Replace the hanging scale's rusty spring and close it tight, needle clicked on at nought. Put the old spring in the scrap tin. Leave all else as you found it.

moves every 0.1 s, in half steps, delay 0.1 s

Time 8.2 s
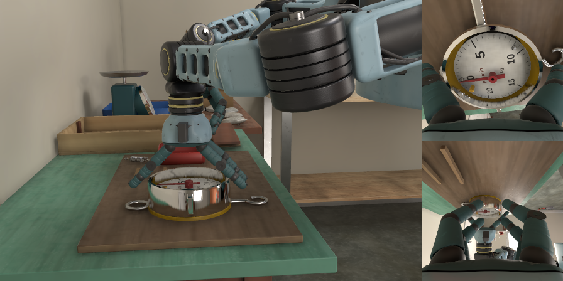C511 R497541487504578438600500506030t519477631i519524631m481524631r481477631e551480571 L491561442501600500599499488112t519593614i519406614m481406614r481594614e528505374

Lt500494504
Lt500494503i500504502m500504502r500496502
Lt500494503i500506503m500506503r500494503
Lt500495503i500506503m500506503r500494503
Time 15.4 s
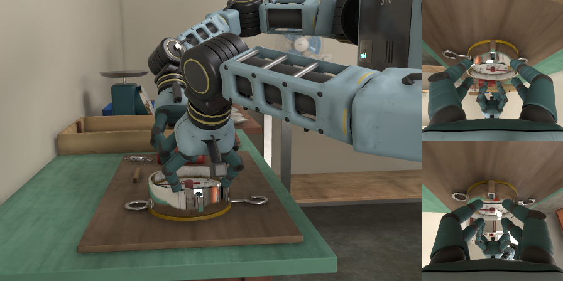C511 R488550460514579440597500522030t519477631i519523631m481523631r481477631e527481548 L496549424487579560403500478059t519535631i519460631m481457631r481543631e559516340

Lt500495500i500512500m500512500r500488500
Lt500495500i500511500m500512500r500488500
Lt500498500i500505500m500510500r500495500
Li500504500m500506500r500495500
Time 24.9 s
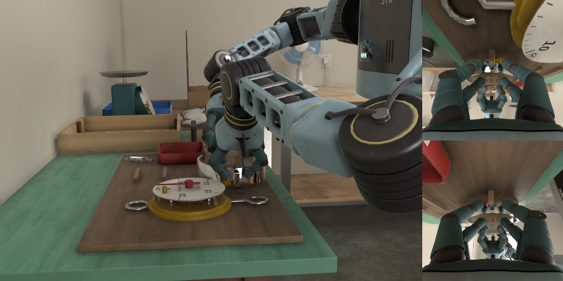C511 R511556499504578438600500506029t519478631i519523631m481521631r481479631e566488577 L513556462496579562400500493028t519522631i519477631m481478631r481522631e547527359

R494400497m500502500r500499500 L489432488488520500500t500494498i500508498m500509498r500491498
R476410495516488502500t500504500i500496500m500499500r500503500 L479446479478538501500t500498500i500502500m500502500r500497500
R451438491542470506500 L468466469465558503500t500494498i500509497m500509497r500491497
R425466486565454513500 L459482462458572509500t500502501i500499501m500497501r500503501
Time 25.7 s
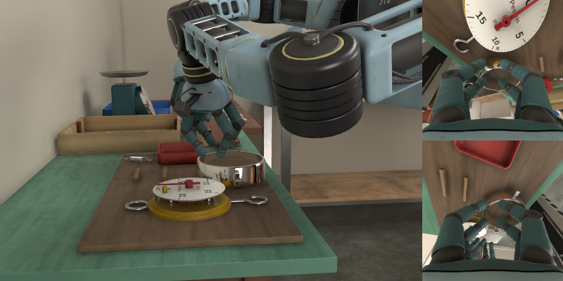C511 R493538498507599485591500541018t519483630i519517630m481516630r481483630e543473564 L503544452515596525416499555022t519520631i519481631m481481631r481519631e530510371

R476496495522482513500 L470504466467580536500
Ri500503501m500504501 L475518472476564531500
L483536478485538520500
L490538485
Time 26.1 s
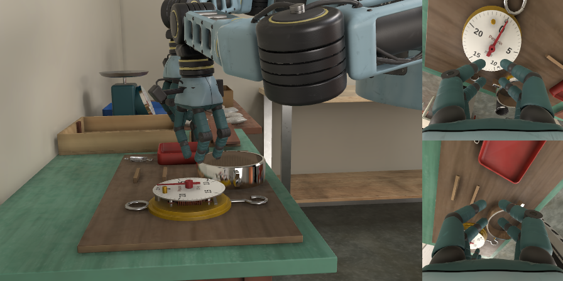C511 R488538497500600500586500551019t519482631i519518631m481518631r481483631e536469556 L497546446502600502449500586023t519520631i519481631m481480631r481519631e527503376

L495524491498504502500
L499508496
hold
hold
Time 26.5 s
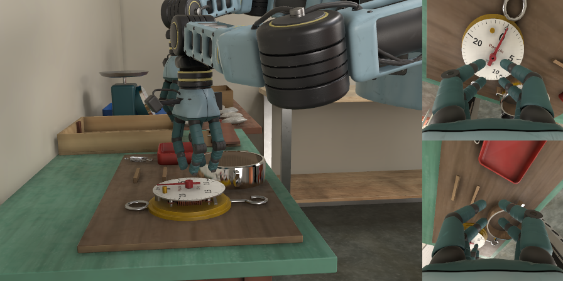C511 R488538497500600500586500551019t519482631i519518631m481518631r481482631e536469556 L495551444500600500452501588023t519520631i519481631m481480631r481519631e527503375

hold
hold
L502500498
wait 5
L502514498
L502528498502500502500
L502534498
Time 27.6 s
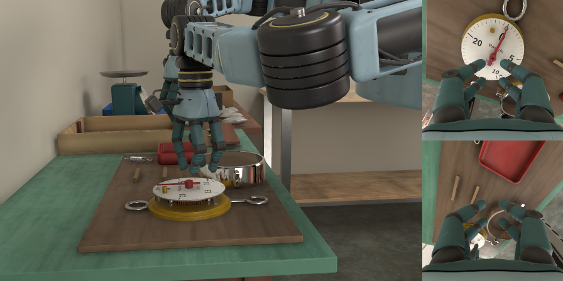C511 R488538497500600500586500551019t519482631i519518631m481518631r481482631e536469556 L495551444500600500452500588023t519520631i519481631m481480631r481519631e527504375

L502530498
L502518500
hold
L502502498
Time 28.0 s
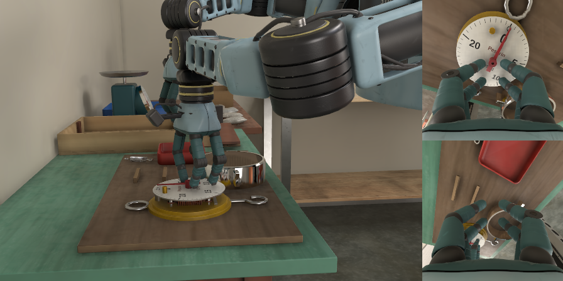C511 R488538497500600500586500551019t519482631i519518631m481518631r481482631e536469556 L495557444500600500452500588023t519520631i519481631m481480631r481519631e528506375

L502500498t500495500i500504500m500504500r500495500
hold
Lt500495500m500504500
Lt500495500i500504500m500504500r500495500
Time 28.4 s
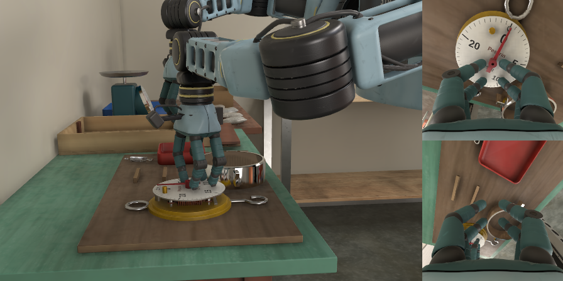C511 R488538497500600500586500551019t519482631i519518631m481518631r481482631e536469556 L495557444500600500452499588018t519517631i519483631m481483631r481517631e528506375

Lt500495500i500504500m500504500r500495500
Lt500495500i500504500m500504500r500495500
Lt500501500i500501500m500504500r500495500
Li500499500m500504500r500495500
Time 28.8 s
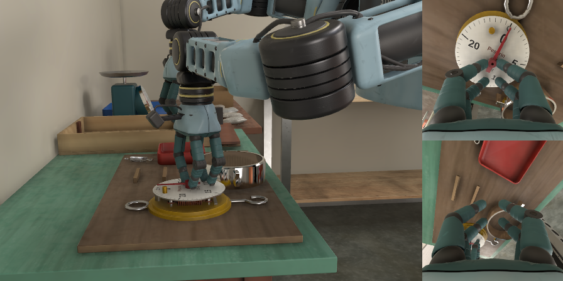C511 R488538497500600500586500551019t519482631i519518631m481518631r481482631e536469556 L495557444499600500452499588010t519512631i519486631m481487631r481512631e528506375

Lm500504500r500495500
Lm500504500r500495500
Lm500504500
Lt500499500m500505500
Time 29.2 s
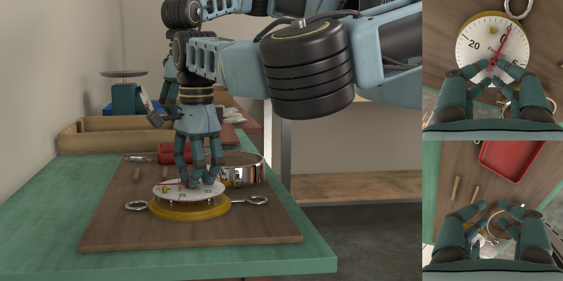C511 R488538497500600500586500551019t519482631i519518631m481518631r481482631e536469556 L495557444499600500452499588013t519514631i519485631m481492631r481506631e528506375

Lt500494498i500508497m500507497r500492496
Lt500484493i500523489m500521488r500478487
Lt500476487i500534479m500532476r500467475
Lt500476486i500535477m500534474r500465473
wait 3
L502498498497500506500
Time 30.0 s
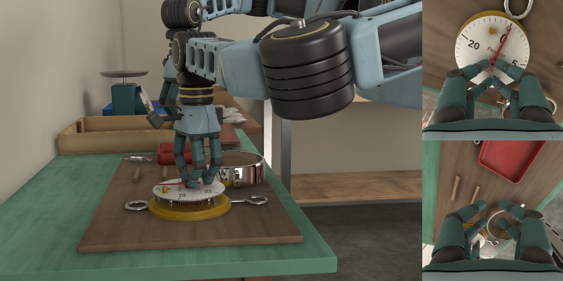C511 R488538497500600500586500551019t519482631i519518631m481518631r481482631e536469556 L495557444500600500452500588006t519511630i519488630m481494630r481504630e528506375

L504498499495500509500
L504498499492500513500
L504498501492500515500
L504496501492500517500
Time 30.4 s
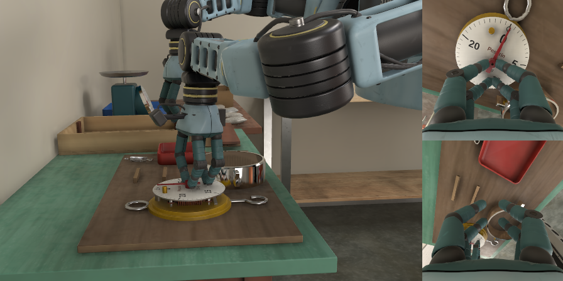C511 R488538497500600500586500551019t519482631i519518631m481518631r481482631e536469556 L495557444494600497452500588006t519511630i519488630m481494630r481504630e528506375

L504496499492500517500
L504500499492500515500
L502500498494500511500
L500498498500500498500
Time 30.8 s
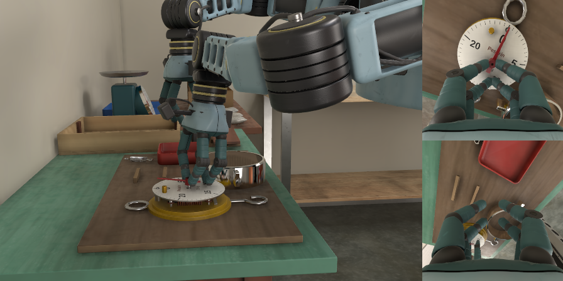C511 R488538497500600500586500551019t519482631i519518631m481518631r481482631e536469556 L496557444484598492452499588006t519510630i519488630m481494630r481504630e527505376

L498496498508500485500
L499494496514500474500
L499492496516500474500
L500492498511500481500
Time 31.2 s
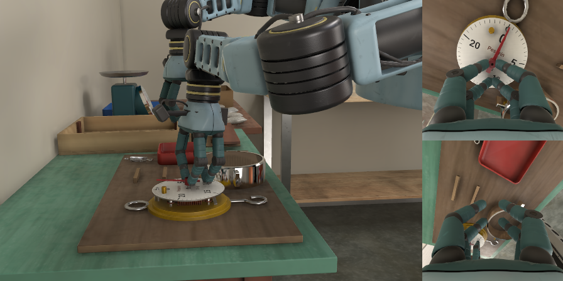C511 R488538497500600500586500551019t519482631i519518631m481518631r481482631e536469556 L495556444494600497452500588006t519510630i519488630m481494630r481504630e528505375

hold
hold
hold
hold
L502486498t500482491i500529482m500528481r500471480
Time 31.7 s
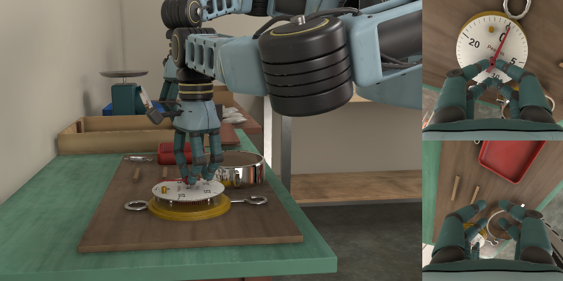C511 R488538497500600500586500551019t519482631i519518631m481518631r481482631e536469556 L495556444500600500452500588006t519510630i519488630m481494630r481504630e528505375

L507474493t500486493i500525486m500523485r500476484
L526470473t500488495i500522489m500520488r500479487
L547474448t500489496i500519491m500518490r500481489
L569484424t500490496i500517492m500516491r500483491
